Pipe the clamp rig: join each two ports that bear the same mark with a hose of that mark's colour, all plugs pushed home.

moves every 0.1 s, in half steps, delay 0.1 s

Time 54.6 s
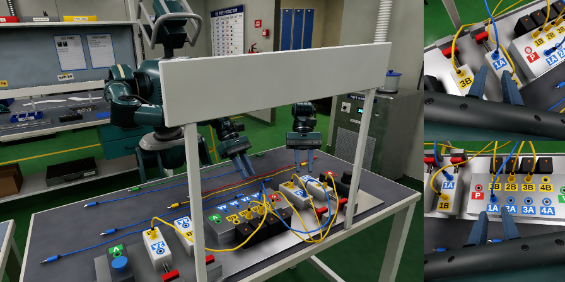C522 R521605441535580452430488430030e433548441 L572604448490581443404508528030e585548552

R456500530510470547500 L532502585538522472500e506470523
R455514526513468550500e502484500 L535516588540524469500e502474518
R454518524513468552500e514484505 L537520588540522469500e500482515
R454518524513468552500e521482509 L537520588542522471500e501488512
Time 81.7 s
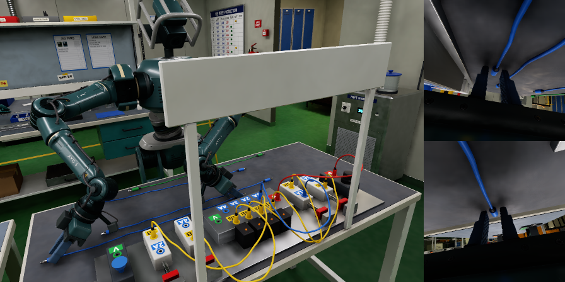C522 R388632386438572469544500410021e375550443 L518631449562571532454500589021e518561490

hold
hold
R498506500502500500479 L500508500500500502479
hold
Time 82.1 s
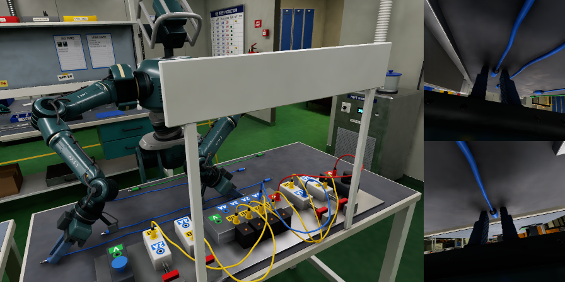C522 R388632386438572469544500410017e376550443 L518631449562571532454500589018e518561490

hold
R498506500
hold
hold
R498496500 L499496502499500502500
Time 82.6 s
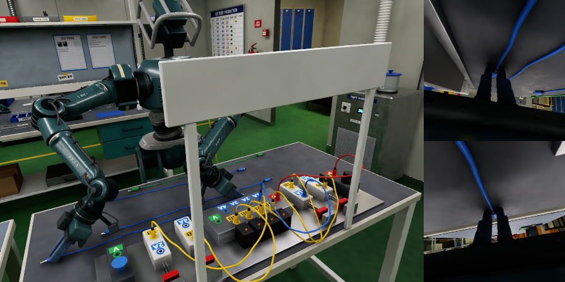C522 R388632386438572469544500410010e376550443 L518631449562572532454500589010e518561490

R500482502501502496500 L499482502497498503500
R502456501500504492500 L500456500493494504500e528460497
R507438504500506485500 L500438500487490505500e536446497
R517430508500510477500 L506430500478484510500
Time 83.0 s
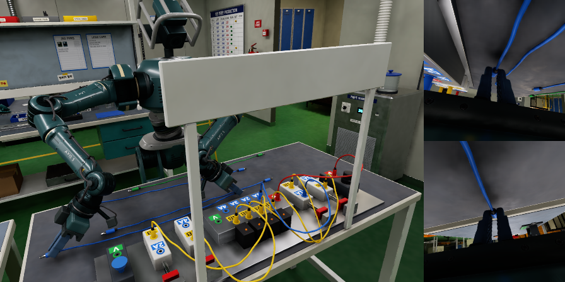C522 R389625386441576471542498409010e371547445 L518623449559575530451504587010e524554490

R525428510500514469500 L511428503470478514500
R533428514500518461500 L514428507463472518500
R537428517501520454500 L517428508457468519500
R542430518502522452500 L520428507455468519500
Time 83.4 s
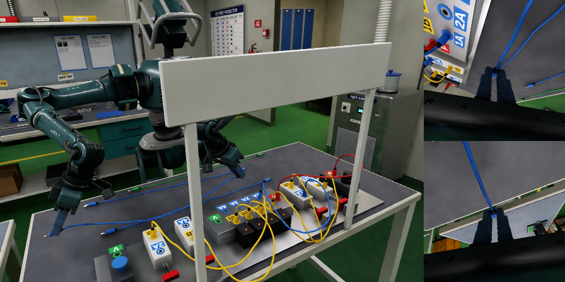C522 R396609389461589477528488405010e363542450 L520608450545588517434519573010e543541496

R545430515502522452500 L522430507455468519500e582450554
R549436508500522451500e478484518 L521436501453466520500
R554442501500522451500 L519442495453466520500
R560452491502520452500 L519452487455468519500
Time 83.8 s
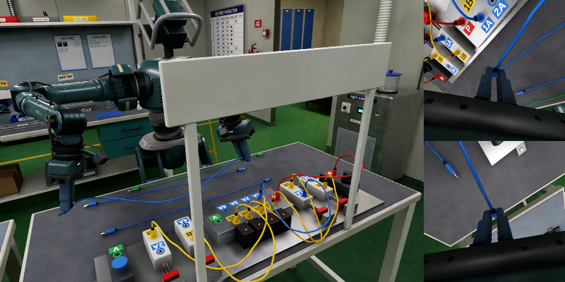C522 R406595391492598481507482402010e357539454 L525594450529595495416529546010e559532508

R564458482502520452500 L522458482455468519500
R564460478500522452500 L521460478453466520500
R566460477500522451500 L521460478453466520500
R574464475500522452500 L520464472455466519500
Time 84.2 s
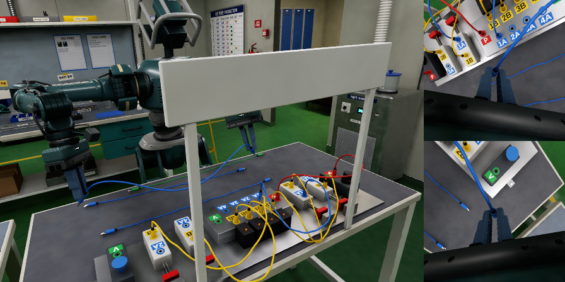C522 R422585386528594480482485403010e358539454 L530583445519592465404524510010e569532518

R583470469503522456500 L520470464458466521500
R595480460505524462500e540496471 L515480453464464521500
R604490453506524466500 L510490442469464524500
R608506452506520476500 L501508430479468522500e482518471
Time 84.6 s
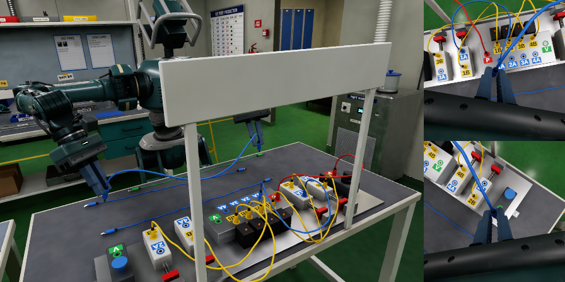C522 R442581377548584477463496407010e366539448 L533580435516584448402507480010e572535521

R605526459507516486500 L492526426488476517500e474520461
R590550473504510493500 L480548435492486510500e465524453
R568570491500506494500 L471568450495494503500e466536457
R541582508495502489500 L468580473489498497500
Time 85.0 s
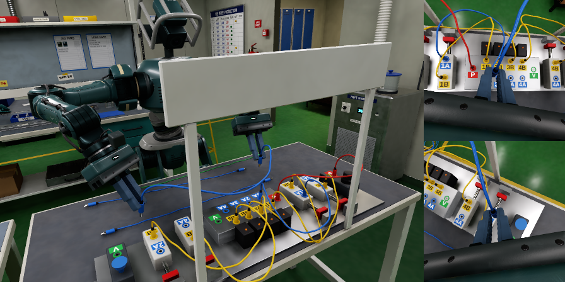C522 R458591372552582476457501410010e380542441 L529589423516582445404499471010e565540512

R521584519491500482500 L469582493480500495500
R507576521489500480500 L475576506478502493500
R502564518491500482500 L482564511480502495500
R501546512495500487500 L489546507486500495500
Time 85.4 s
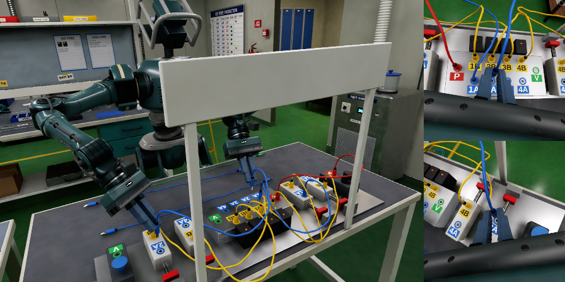C522 R461608376563572471457501410010e375552443 L524606423519572433404499471010e564551512

R498528507496500493500 L495528503491500498500e498516500
R499512502 L497512503
L500504502
hold
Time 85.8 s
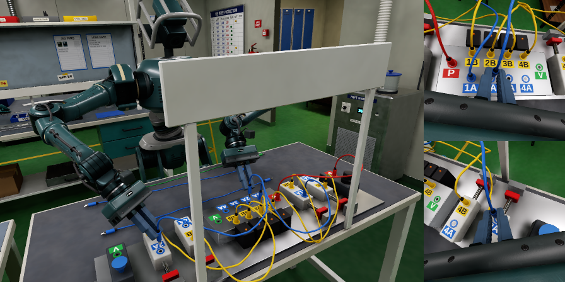C522 R461610377564570470457501410010e374554444 L523609423520570431404499471010e564553512

hold
hold
R500506500 L500506500
R500514498 L500512500500500498500
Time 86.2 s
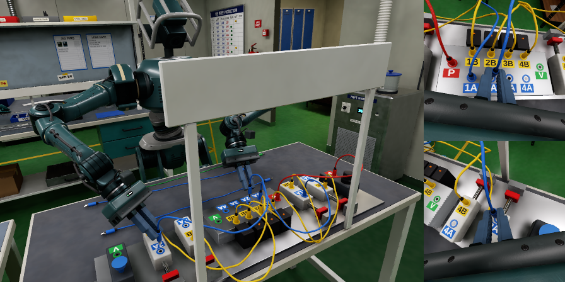C522 R461611377564570470457501410010e374554444 L523609423520570432404499471010e564554512

R498520499 L500520500
R498522499 L500522500
R500522500e504502499 L500524500
R500520500 L500522500
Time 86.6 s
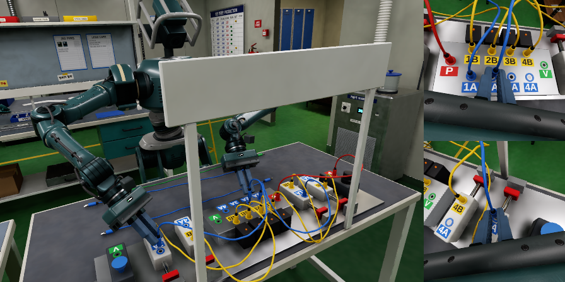C522 R461616377564570470457501410010e375556444 L523614423520570431404499471010e564556512

R502510500
R500506500 L500506502
hold
hold
R498510500 L500508502
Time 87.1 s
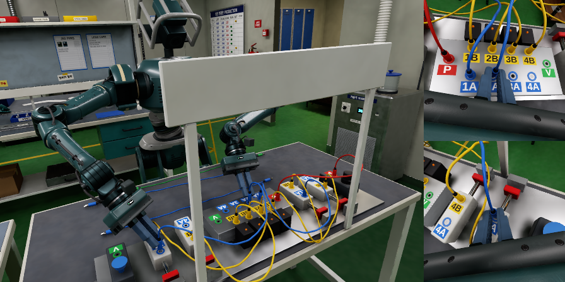C522 R461616377564570469457500410010e375556444 L523615423520569431404499471010e563557512

R498520500 L500518502
R496528501 L500526502
R496528501 L500526502
R496530501 L500528502
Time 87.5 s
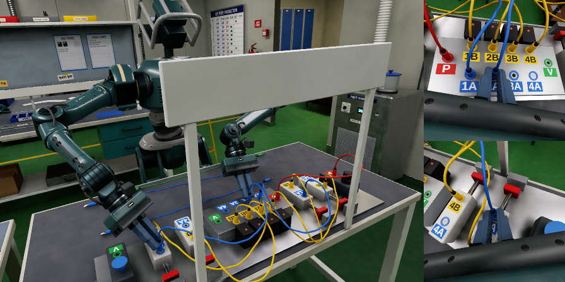C522 R461618377565569469457500410010e375557444 L523617423521568430404499471010e563559512

R496534501 L500532502
R496538501 L499532502
R497538503 L499536504
R497540503 L499538504
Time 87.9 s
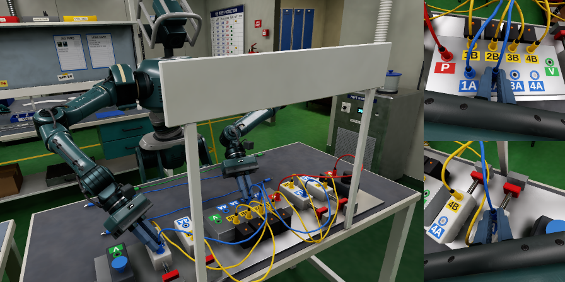C522 R461619377566568468456500410010e375559444 L523618423521567429404499471010e563560512

L499540504
hold
R497540503506498507500
hold
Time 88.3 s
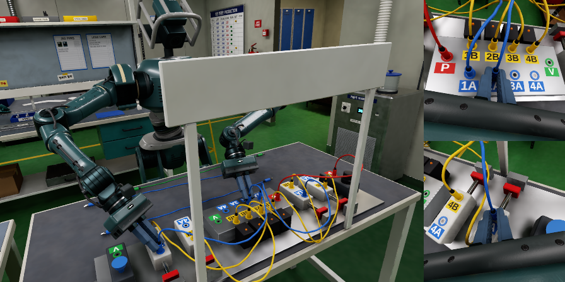C522 R461619377566567468457499410010e375559444 L523618423521566428404499471010e563561512

hold
hold
R497524503 L499520504
R497510503506500507513 L499504504511500503513
R497506503 L499500504
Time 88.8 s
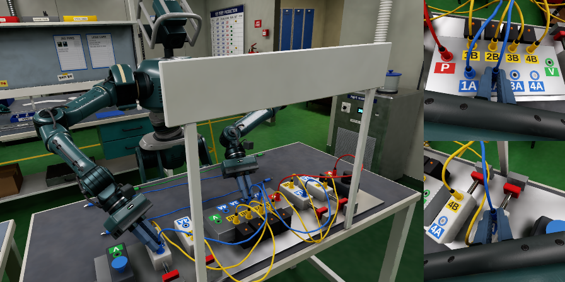C522 R460620377565569469457500410018e374558444 L523618423520569431404499471017e563560512

hold
hold
R498498500 L500498500
R494494501 L497494505
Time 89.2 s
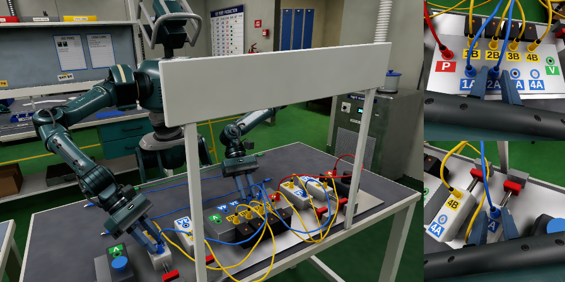C522 R461619377564570469457501410023e375558444 L523617423520570432404499471023e563560512

R487486505 L495486514
R476472510501498504500 L492472527502502500500
R463460516500496508500 L491460537507504496500e515468509
R453450524500492515500 L487448549515510492500e517450508
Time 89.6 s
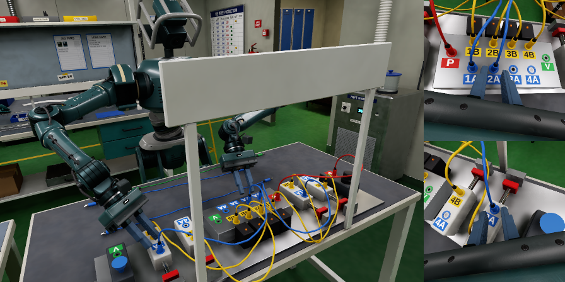C522 R456614379563572470458499409023e370554446 L522612429520571433404501472023e566556514

R446448530500490523507 L489446556522516490507e515442509
R451462533500486533500 L498462556532522488500
R459482535500482539500 L506482550539526484500
R466504537499480546500 L516502546545530481500
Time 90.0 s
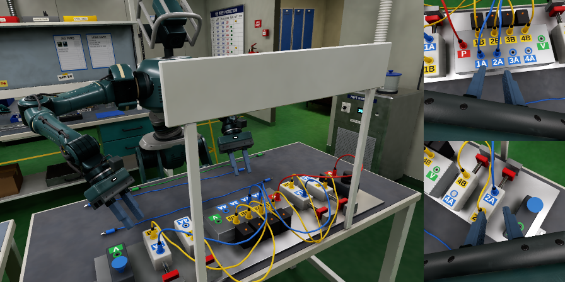C522 R445606387545586476470489405030e364547449 L521603441518584449402516492030e568545516

R469514539500478549500 L521514542548532480500
R471518540500478549500e523478486 L523518542548534480500e495488495
R472518538500478549500 L525518541548534480500e489480488
R470516538498478550500 L527516543548534480500
